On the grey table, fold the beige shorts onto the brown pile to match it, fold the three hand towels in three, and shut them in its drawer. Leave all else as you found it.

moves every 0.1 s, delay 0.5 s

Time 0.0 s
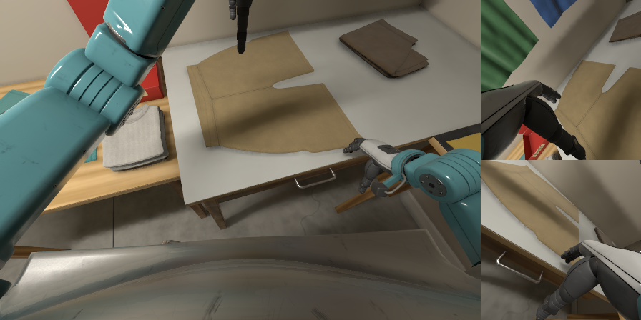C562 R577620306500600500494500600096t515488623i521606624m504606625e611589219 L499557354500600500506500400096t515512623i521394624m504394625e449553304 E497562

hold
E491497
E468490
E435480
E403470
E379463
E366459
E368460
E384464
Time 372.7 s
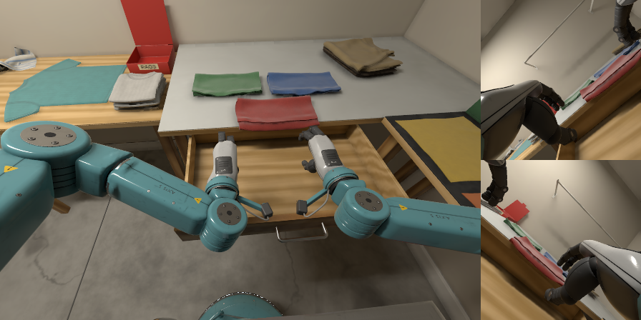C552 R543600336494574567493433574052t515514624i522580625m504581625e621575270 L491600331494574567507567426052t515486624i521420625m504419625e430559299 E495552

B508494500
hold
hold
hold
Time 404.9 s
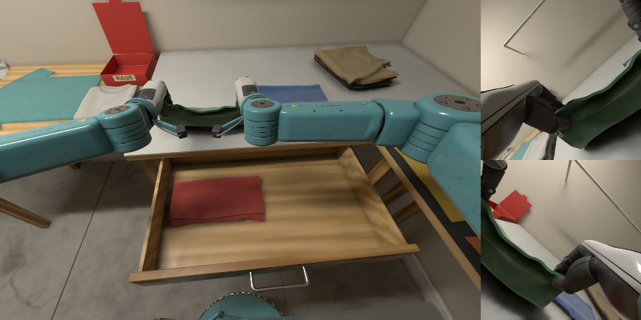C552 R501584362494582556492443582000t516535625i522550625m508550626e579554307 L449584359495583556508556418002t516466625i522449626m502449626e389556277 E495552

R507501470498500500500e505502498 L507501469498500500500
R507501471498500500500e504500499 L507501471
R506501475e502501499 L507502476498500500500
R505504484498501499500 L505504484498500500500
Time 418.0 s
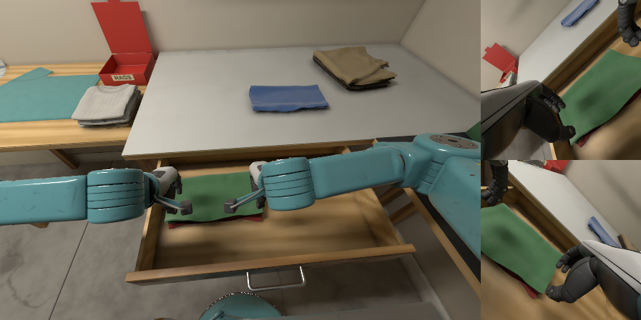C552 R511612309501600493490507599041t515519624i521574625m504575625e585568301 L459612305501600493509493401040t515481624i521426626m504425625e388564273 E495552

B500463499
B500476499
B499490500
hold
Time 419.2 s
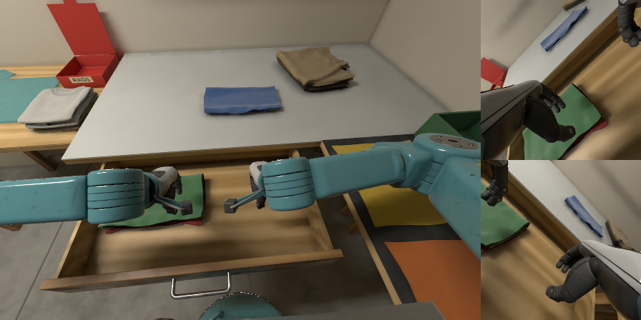C552 R511612309500600493490507599041t515519624i521574625m504575625e585568301 L459612305501600493509493401040t515481624i521426626m504425625e388564273 E495552

R507486521506500501500 L507486521506500501500
R508484527507500501500 L509484526507500500500
R509484531508500501500 L509483530508500500500
R510485533509500501500 L510485532509499501500
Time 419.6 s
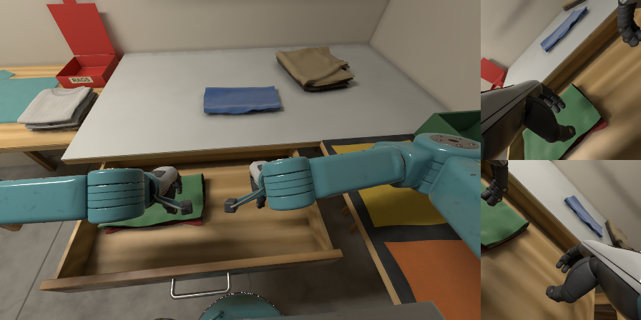C552 R511611311500600494490506599044t515517624i521577626m504577625e586567301 L459611307501600494509494401044t515483624i521424626m504423625e389563274 E495552

R510487534509500501500e513488498 L510487533509499501500e513493513
R510490535508500501500e512489498 L510490534508500501500e512493512
R510492536508500500500e510492497 L510492535508500501500e513496511
R510493537507500501500e508494497 L510494535507500500500e513498510
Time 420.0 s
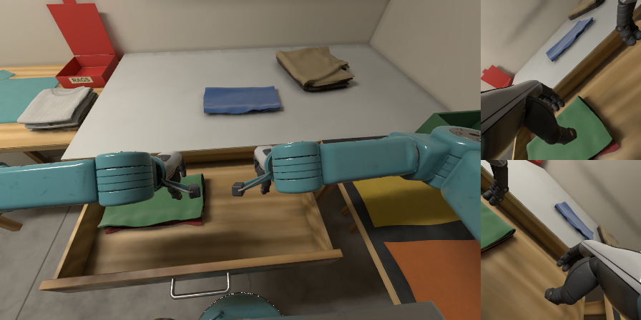C552 R514605321500600503490497599049t515514624i521579625m504579625e591562301 L462605317500600503509503400050t515485624i521421626m504420625e393561279 E495552

R510494537507500501500 L509494536507500500500e513498509
R509495538507500501500 L509495537507500500500e514498509
R509496538507500501500 L509496537507500500500
R509497537507500501500 L509498537507500501500
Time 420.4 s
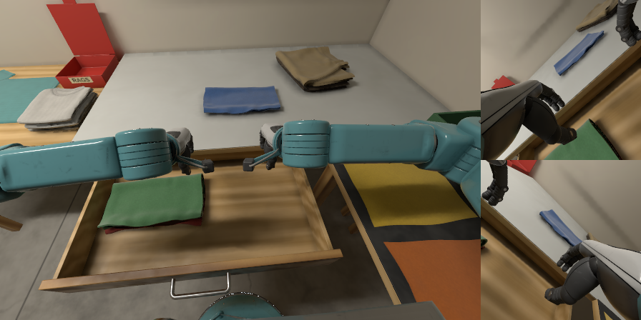C552 R518600337498599515490485598050t515514624i521579625m504579625e596558300 L467599332498599515510515402050t515485624i521421626m504420625e399559284 E495552

R509500537506500501500 L509499537507500501500
R508502537506500501500 L508501537506500500500
R508503535505500500500 L507503537505501500500e518499508
R507503532505500500500 L507504534505501500500e518499507
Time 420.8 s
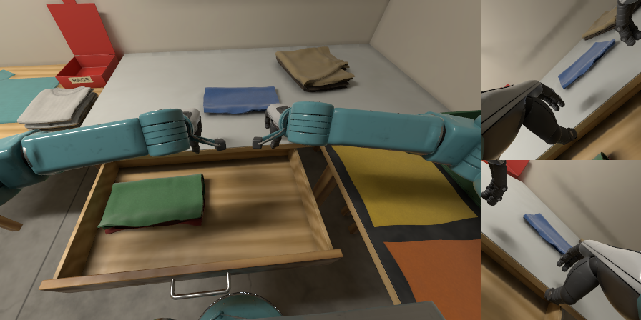C552 R523597356497596526491474596050t515514624i521579625m504579625e598556299 L471597350498597526510526404050t515485624i521421626m504420625e405558288 E495552

R506504529505500501500 L506504531505500500500e518501506
R505505525504500501500 L505505526504500500500
R504505521503500500500 L504505522503500500500
R503503515503500500500 L503504517503500500500
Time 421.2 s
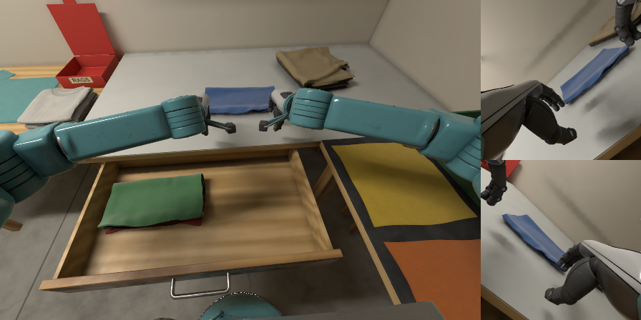C552 R526597372497594534491466594050t515514624i521579625m504579625e596557299 L475597367497594533509534406050t515485624i521421626m504420625e414558292 E495552

R502502510e497499502 L502503512
R501502505
R500501502 L500500502501500500500
L500500500
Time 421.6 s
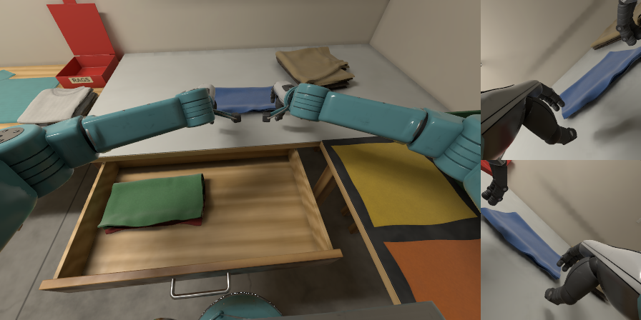C552 R529599383496592539491461592050t515514624i521579625m504579625e594559300 L477599379496592538509539408050t515485624i521421626m504420625e421559294 E495552

hold
hold
hold
hold
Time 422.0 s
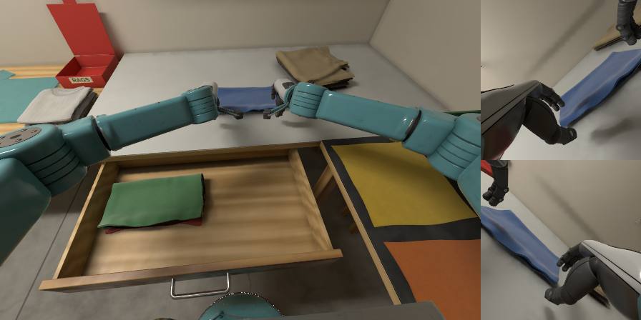C552 R529600386496591540491460591050t515514624i521579625m504579625e593558301 L477600382496592540509540409050t515485624i521421626m504420625e423559295 E495552

R499499500
hold
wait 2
R499501506498500500500 L499500506498500500500
R498502511496500500500 L498501512496500500500
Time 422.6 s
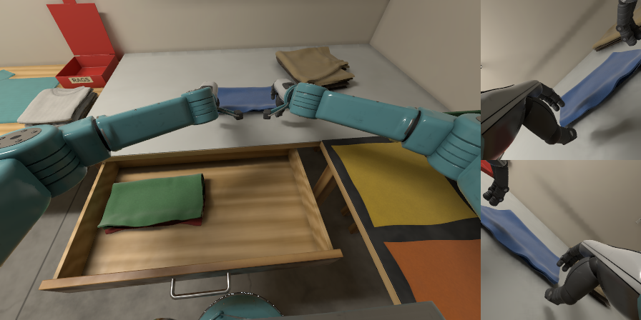C552 R529600386496591540491460591050t515514624i521579625m504579625e593558301 L477600382496591541509541409050t515485624i521421626m504420625e423560295 E495552

R497503515495500499500 L497503516494500499500
R496506517493500499500 L496506518493500499500
R497508516492500499500 L497508517493500499500
R498510514492500500500 L498510514492500499500
R499511510493500500500 L498511510493500499500
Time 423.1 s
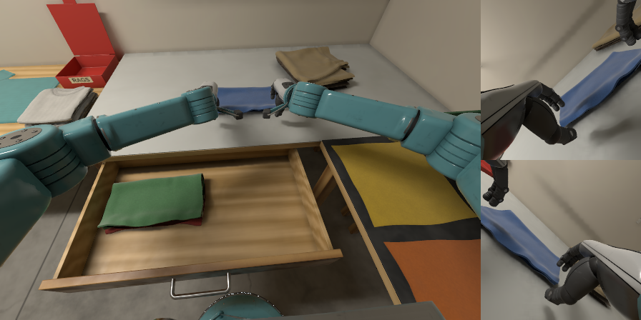C552 R528600388496593538491462592050t515514624i521579625m504579625e590558302 L477600384496592538509538408050t515485624i521421626m504420625e425559296 E495552

R499511506495500499500 L499511507494500500500
R499510503496500499500 L499510504496500500500
R500508502497500500500 L500508502498500500500
R500504501 L500505500499500500500
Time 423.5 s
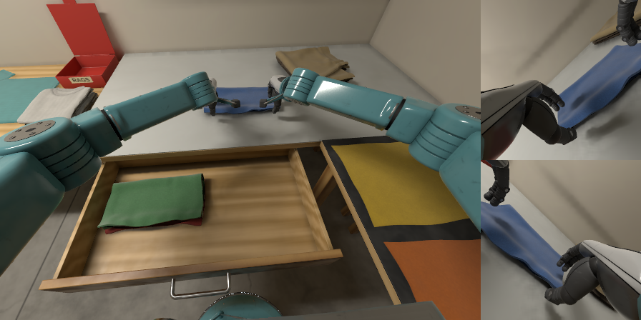C552 R527603394497596528491472595050t515514624i521579625m504579625e582556306 L476603390497596529510529405050t515485624i521421626m504420625e433557297 E495552

hold
hold
hold
hold
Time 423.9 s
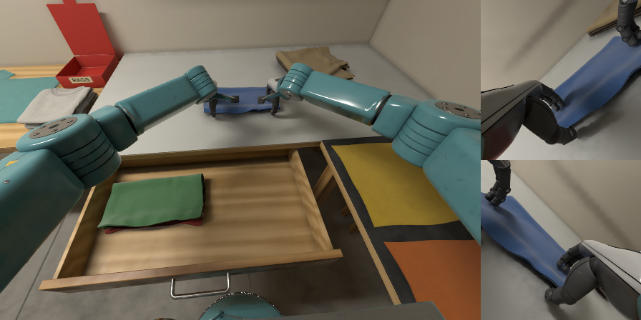C552 R527608396498598521490479597050t515514624i521579625m504579625e578556307 L475607393498598521510521403050t515485624i521421626m504420625e439557298 E495552

R500501500
R500502500
Lt500501500
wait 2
R500502502501500500500t500506500i500495500m500495500 L500501502501500500500t500495500i500505500m500504500
R500502503502500500500 L500502503502500500500
R500503503502500500500i500495500 L500502504502500500500i500505500m500504500
R500502503503500500500t500504500i500495500m500495500 L499502503503500500500t500496500i500506500m500504500
R500502503504500500500t500504500i500495500m500495500 L499502503504500500500t500496500i500506500m500504500
R500503504504500500500i500494500m500495500 L499502503504500501500i500506500m500504500
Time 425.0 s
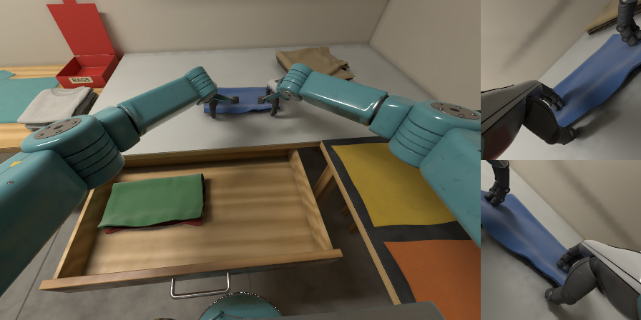C552 R527608396498598520490480597049t515514624i521579625m504579625e577557307 L475608393498598520510520403050t515485624i521421626m504420625e439557298 E495552

R500503503504500500500t500504500i500494500m500495500e502501499 L500502503504500501500t500496500i500506499m500504500
R500503503505500501500t500503500i500494500m500495500e503502499 L500502503505500500500t500496500i500506499m500504500
R501503503506500501500t500503500i500494500m500495500 L499503504506500500500t500496500i500506500m500504500
R501503503507500500500t500503500i500494500m500495500 L499503503507500501500t500496500m500504500e497502499
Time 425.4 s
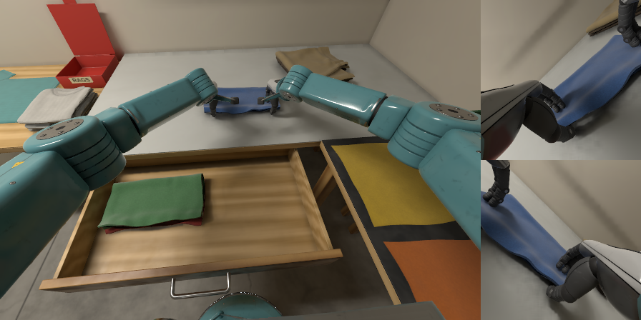C552 R527608398497597525490475596036t515521624i521572626m504572625e577558307 L475608394498597525509525404037t515480624i521429626m504426625e439558298 E495552

R501503503507500500500t500503500i500494500m500495500 L499503503507499501500t500497500i500504500m500504500
R500503503508500500500t500503500i500494499m500495500 L499503503508499501500t500497500i500505500m500504500
R500503503509500501500t500503500i500493499m500495500 L500502503509500501500t500497500i500505500m500504500
R500503503510500501500t500503501i500494500m500495500 L499502503510500501500t500497500i500505500m500504500
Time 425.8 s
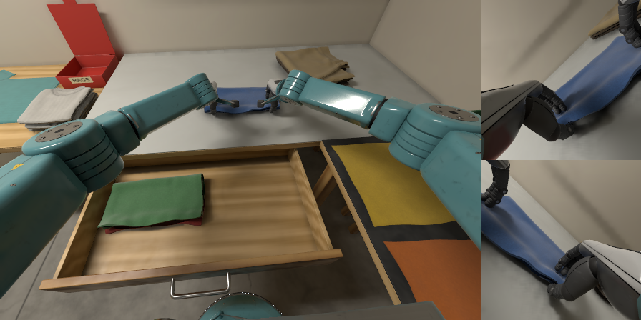C552 R527608399496595531491468594025t515525624i521565626m504566625e579558307 L475608396497595531509531406027t515475624i521436625m504431625e438559297 E495552

R500502502508500501500t500504500i500495500m500495500 L499501502508500501500t500497501i500506500m500504501
R500501502506500500500t500504500i500494500m500494500 L500499502506500500500t500497500i500506499m500504500
R501500502506500500500t500506499i500493499m500494499 L499499502506500501500t500496500i500507499m500505500
R501499501507500501500t500506500i500493499m501494500 L500498501507500501500t500493500i500506500m500506500
